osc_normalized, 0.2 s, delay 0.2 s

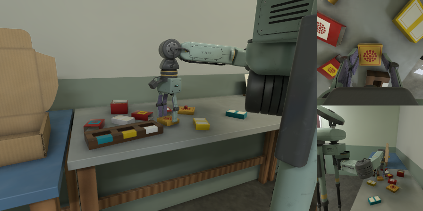R 576 58 34, 0 0 -100, -99 -16 0, 62. Base. Camera -1 411 245, 85 -46 -25, -47 -88 1

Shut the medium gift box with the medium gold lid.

[0.000, 0.000, 0.040, 0.000, 0.000, 0.000, 0.00, 0.000, 0.000, 0.000]
